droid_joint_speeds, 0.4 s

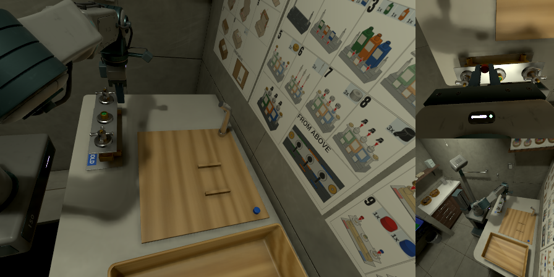R joints -147 -48 -85 115 -49 77 79, 409 215 1011, 0 0 -100, 0 -100 0, 18. Torso joints 479. Base. Camera 447 -379 1432, 33 63 -70, 94 -28 19

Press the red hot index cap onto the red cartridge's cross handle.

[-0.32, 0.15, 0.03, -0.05, 0.16, 0.00, 0.27, 0.92, 0.001, 0.000, 0.000, 0.000]
